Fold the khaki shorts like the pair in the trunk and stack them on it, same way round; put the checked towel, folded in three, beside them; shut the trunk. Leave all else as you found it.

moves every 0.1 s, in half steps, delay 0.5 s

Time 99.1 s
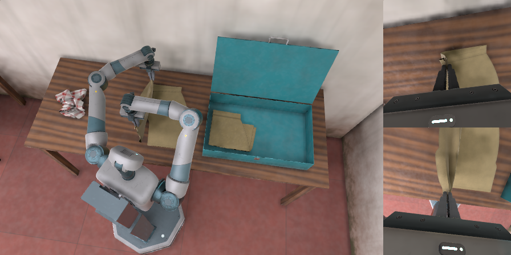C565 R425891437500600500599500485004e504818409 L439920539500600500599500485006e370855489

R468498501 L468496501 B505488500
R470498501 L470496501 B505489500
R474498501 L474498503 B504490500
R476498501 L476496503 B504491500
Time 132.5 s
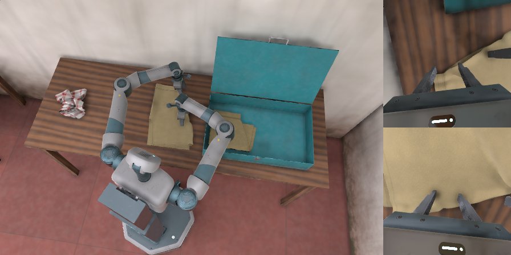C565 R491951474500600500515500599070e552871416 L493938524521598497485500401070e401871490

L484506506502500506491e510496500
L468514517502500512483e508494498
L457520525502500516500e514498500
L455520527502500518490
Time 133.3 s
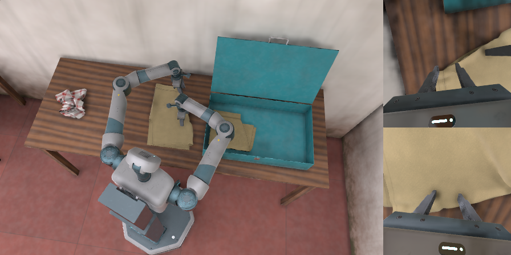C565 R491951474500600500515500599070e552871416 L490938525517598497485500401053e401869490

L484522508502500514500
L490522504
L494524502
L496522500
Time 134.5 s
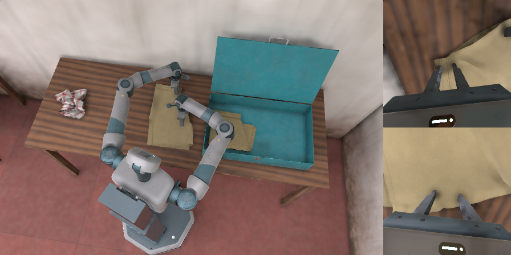C565 R491951474500600500515500599070e552871416 L480950532500600500485500401035e406874490

R498502484
R498502482
R497502480
R497502478
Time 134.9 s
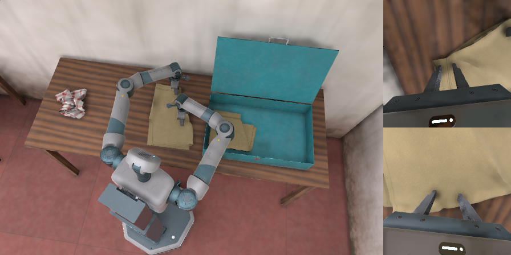C565 R491951474500600500515500599070e552871415 L480950532500600500485500401035e406874490

R495502478
R495502478
R495500478
R495500478
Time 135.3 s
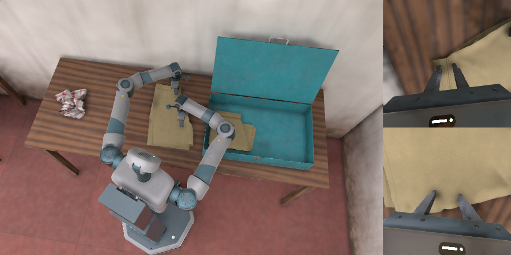C565 R490951472500600501515499599070e553871415 L480950532500600500485500401035e406874490

R495502480
R498502482
R498502484
hold
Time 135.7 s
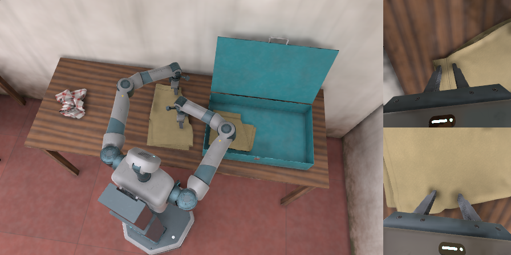C565 R490950469500600501515499599070e554871414 L480950532500600500485500401035e406874490

hold
hold
hold
L498490496500500500503
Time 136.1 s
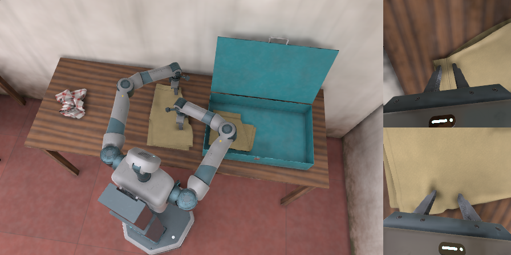C565 R489950466500600501515499599070e555871413 L480950532500600500485500401035e406874490

L496476494500500500507
L492466490
R500500494 L490462484500500500503
L485466480e488478500
L483474478500500500503
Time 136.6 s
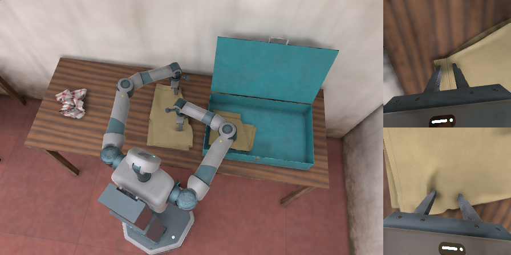C565 R489950466500600500515500599070e555871413 L480950532500600500485500401038e406874490

L479482473
L473492465500500500503
L465496451
L458498439500500500503
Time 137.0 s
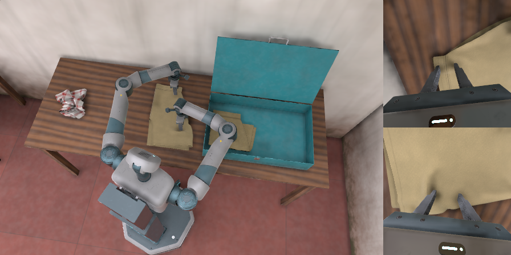C565 R489950466500600500515500599070e555871413 L478945530500600500485500401045e403871490

L450498425
L444498415498500500504e430492496
L437498408
L433498402498500502503
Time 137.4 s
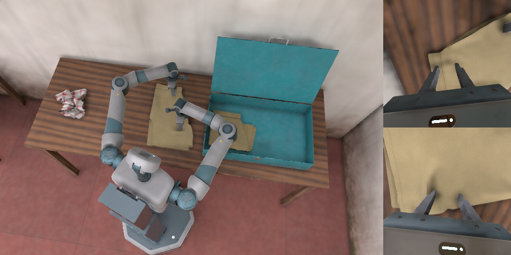C565 R489950466500600500515500599070e555871413 L474943525500600501485501401051e396869490

L431498400
L431500400498500502503
R502498498 L435500402e432500486
R502492500 L439500406498500500503e442500486
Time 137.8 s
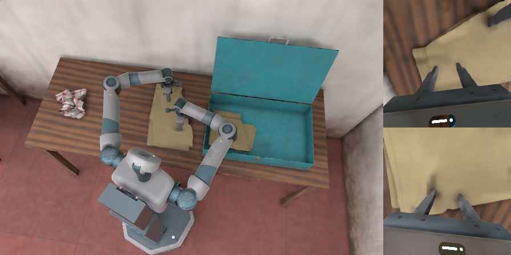C565 R489950466500600500515500599070e555871413 L466943512501600501485501401058e383867489

R502486504 L446500413e448498485
R502480508e494488502 L452500423498500500503
R504480510 L460500439
R504482512 L471502453
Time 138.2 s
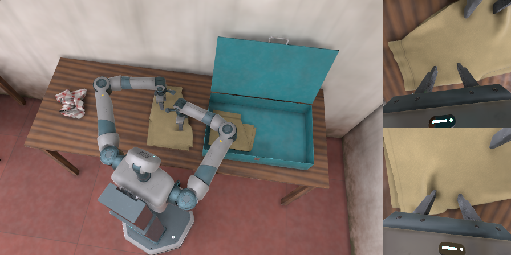C565 R489950466500600500515500599070e555871413 L455943496500600501485501401064e370867487

R504490510 L481506466
R504498510 L489510476
R504506508 L494518482
R502512506 L494526484
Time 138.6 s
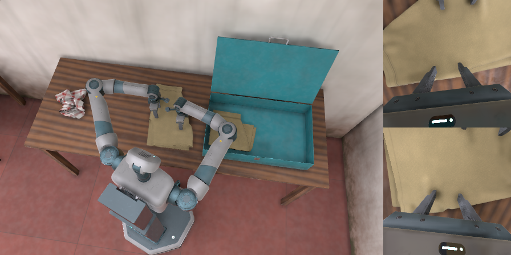C565 R489948467500600500515500599070e555869413 L446943484501600501485501401070e362866484

R502518506 L496532488
R502522506 L498532490
R502516504 L500524494
R502508502
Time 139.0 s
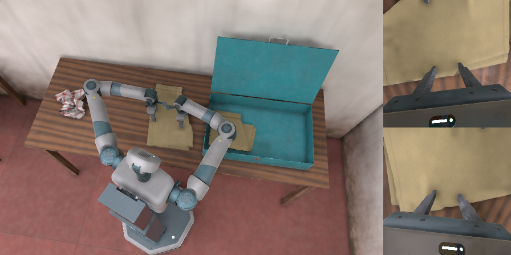C565 R490947469500600500515500599070e554869414 L444945479501600500485501401070e359867483

L500504496
hold
hold
R502504498500500500493 L500504496498500502492
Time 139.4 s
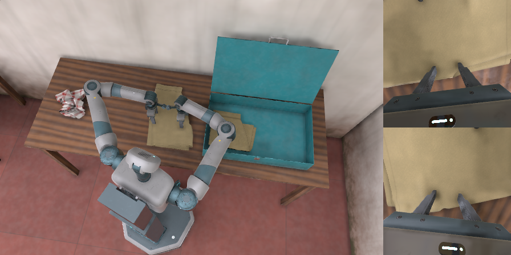C565 R490951470500600500515500599070e554871414 L443950478500600500485500401070e359870484

hold
hold
R500502498 L500504498500500500500
R500502498500500500494 L500504498500500500495
hold
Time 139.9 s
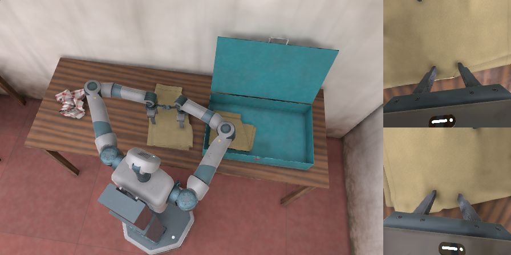C565 R490951471500600500515500599063e553871415 L443950478500600500485500401063e359870484

hold
hold
R502504498500500500495 L500504498500500500494
hold
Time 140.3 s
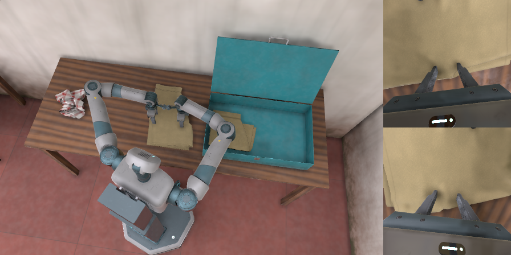C565 R490951471500600500515500599057e553871415 L443950478500600500485500401058e360870484

hold
hold
R500502496500500500494 L498504498500500500494
hold
hold
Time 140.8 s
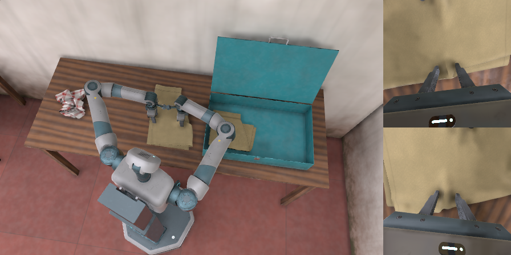C565 R490951471500600500515500599053e553871415 L443950478500600500486500401052e360870484

hold
R502504498500500500494 L500504498500500502494
hold
hold
hold
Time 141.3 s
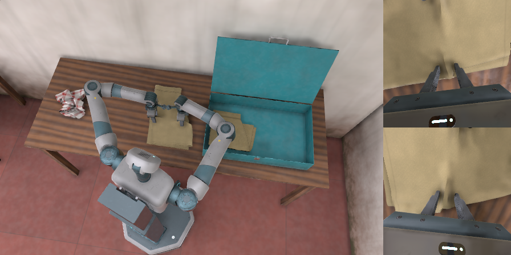C565 R490951471500600500515500599047e553871415 L443950478501600500485501401047e359870484

R500502496500500500494 L500504498498500500494
hold
R500502496500500500495 L498504498500500500494
hold
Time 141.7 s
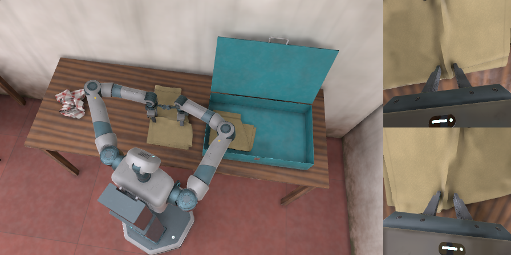C565 R490951471500600500515500599041e553871415 L443950478500600501485501401042e360870484

R502504498500500500494 L498504496500500500494
hold
R502504498500500500494 L500506498500500500493
hold
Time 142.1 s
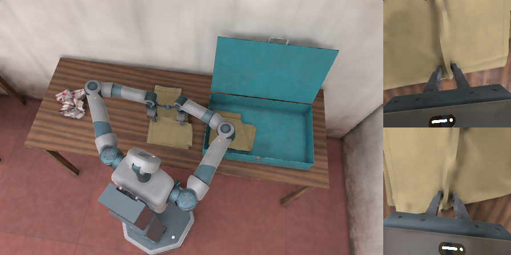C565 R490951471500600500515500599031e553871415 L443950478500600500485500401031e360870484

R502504496500500500493 L500506498500500502494
hold
R502504498500500500494 L500506498500500502493
hold
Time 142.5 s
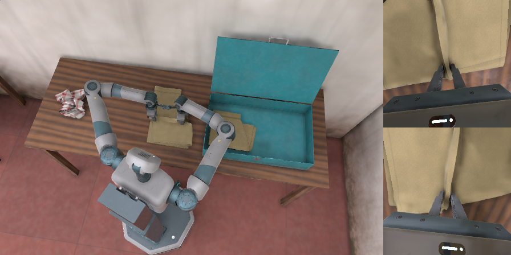C565 R490951471500600500515500599021e553871415 L443950478501600500486500401020e359870484

R502506498500500500494 L498506498500500500495
hold
R502508498500500500495 L498506498500500500495
R502508498500500500495 L498506498500502500495
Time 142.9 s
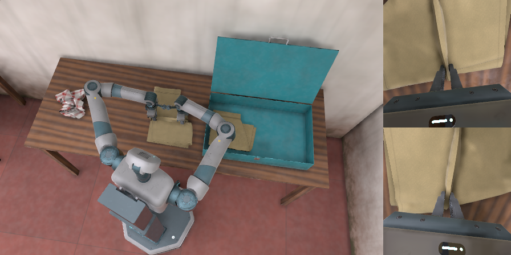C565 R490950471500600500515500599013e553871415 L443950478500600500486500401011e360870484

R502508498500500500495 L500506498500502502495
hold
L500506498500500502500
hold
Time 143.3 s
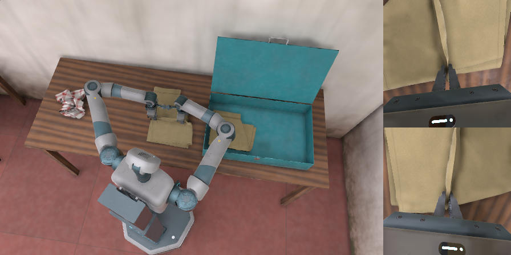C565 R490950471500600500515500599011e553871415 L443950478500600500486500401009e359870484

hold
hold
hold
hold
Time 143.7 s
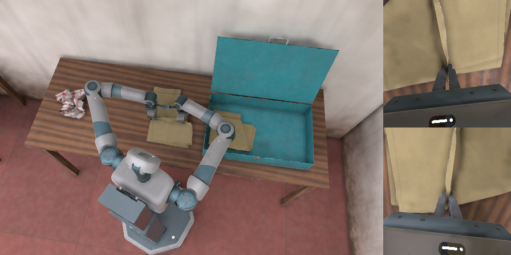C565 R490950471500600500515500599011e553871415 L443950478500600500485500401009e360870484

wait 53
R502506498
R502498498e500492500 L498496498e500492500
R502482498e500478500 L498482498e500476500
R502464498e500462500 L500462498e500462500
R502448498502500500495e500454500 L500446498500500500500e500452500
R502444498e500450500 L500442496e500450500
R502442496e500452500 L500442496e500450500
R500452496e498458502 L500452496e502456502
R502450498e498456502 L500450498e502452502
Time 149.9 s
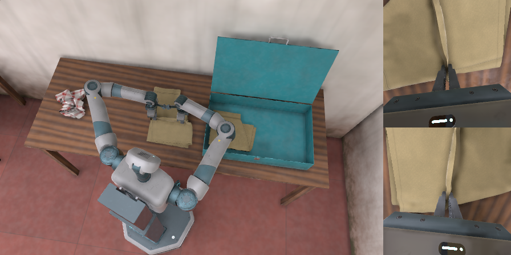C565 R490948471500600499515501599008e553868415 L443949478500600500485500401008e360867484

R502446498e496450502 L500446498e502448502
R502446498e496450502 L500446498e502450502
R500446496e496450502 L500446496e502450502
R500446496e496452502 L500446498e502450502
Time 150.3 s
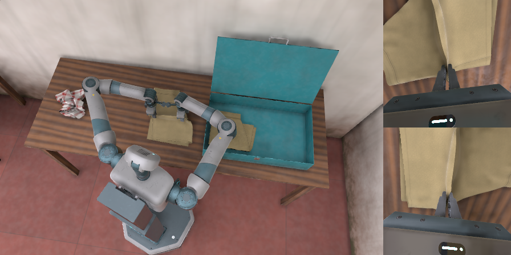C565 R490940471500600500515500599007e554859414 L443940478500600500485500401008e359859484

R502448498e496452502 L500448498e502450502
R502452498e498454502 L500452498e502452502
R502460498e496460504 L500460496e504456502
L500474496
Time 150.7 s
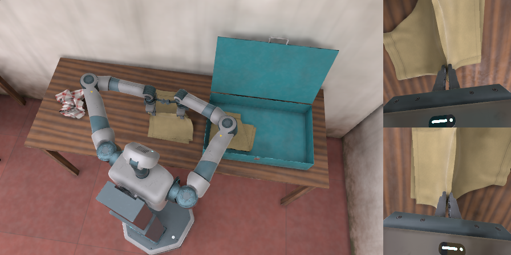C565 R490931471500600500515500599007e554851414 L443931478500600500485500401008e359850484

hold
hold
hold
hold
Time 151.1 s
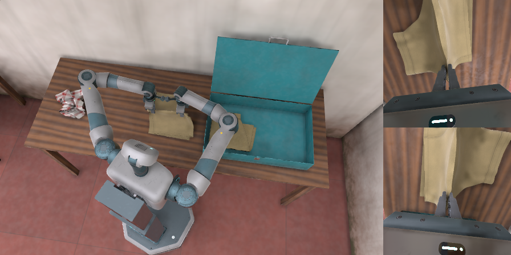C565 R490923471500600500515500599007e554842414 L443923478500600500485500401008e359842484

hold
R500472496 L500474498
R502450496 L500450498
R502430496 L500430498
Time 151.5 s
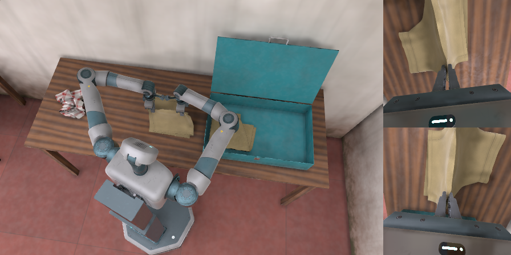C565 R490922471500600500515500599007e554841414 L443921478500600500485500401008e360840484

R502426496 L500426496
R502426496 L502426496
R502426498e494458496 L502428496
R502428496e492456496 L502428498
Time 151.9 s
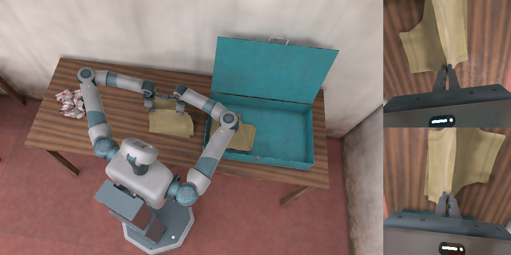C565 R490918471500600500515500599007e554839414 L443918478500600500485500401008e359839484

R502428496 L502428498
R502430494 L502430496
R504430496500502500500 L502430496e506464494
R506432494500506500500 L506432498500504500500
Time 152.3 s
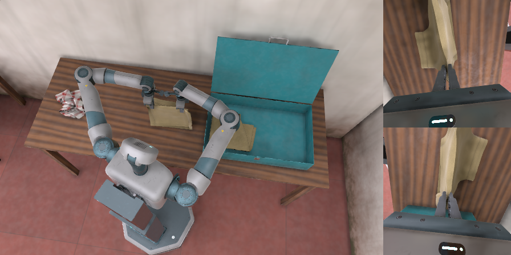C565 R490907471500600500515500599007e554833413 L443907478500600500485500401008e359834483

R510432494500508500500 L508430498500508500500
R512430490500510500500 L514430500500512500500
R516430486500512498500 L518430500500512502500
R522430481500512498500 L524430501500512502500
